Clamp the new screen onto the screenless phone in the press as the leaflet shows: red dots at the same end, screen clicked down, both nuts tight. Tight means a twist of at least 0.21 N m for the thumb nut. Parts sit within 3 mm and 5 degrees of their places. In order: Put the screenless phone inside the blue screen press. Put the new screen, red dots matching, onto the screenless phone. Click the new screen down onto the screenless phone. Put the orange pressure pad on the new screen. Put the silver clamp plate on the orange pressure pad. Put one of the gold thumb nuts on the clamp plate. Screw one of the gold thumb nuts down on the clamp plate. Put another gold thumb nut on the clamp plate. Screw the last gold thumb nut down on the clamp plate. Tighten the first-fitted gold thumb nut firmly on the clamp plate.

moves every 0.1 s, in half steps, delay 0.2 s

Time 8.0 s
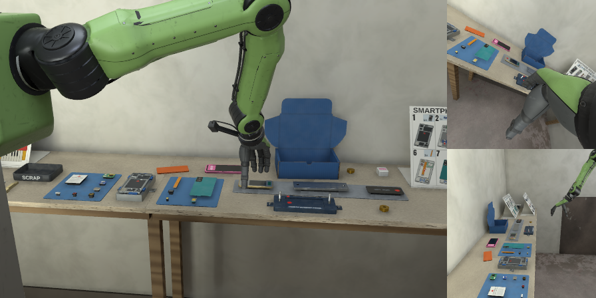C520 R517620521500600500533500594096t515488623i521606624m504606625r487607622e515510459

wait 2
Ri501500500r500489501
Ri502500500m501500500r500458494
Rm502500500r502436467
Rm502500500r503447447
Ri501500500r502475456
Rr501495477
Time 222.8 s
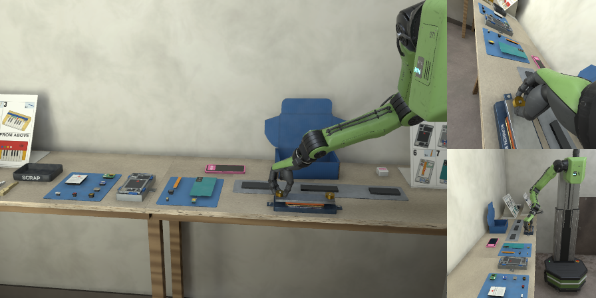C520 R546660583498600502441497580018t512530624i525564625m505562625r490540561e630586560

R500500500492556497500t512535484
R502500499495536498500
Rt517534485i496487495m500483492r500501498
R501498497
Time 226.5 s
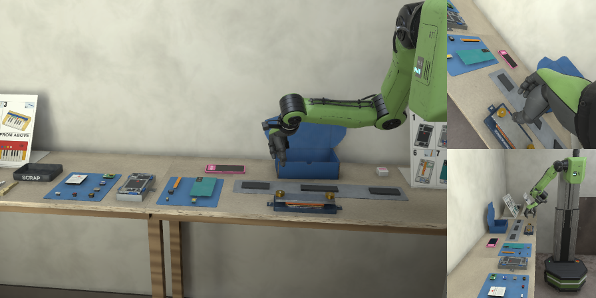C520 R543629579511599507479495598044t514517625i524576625m506576625r490540566e617586562

done
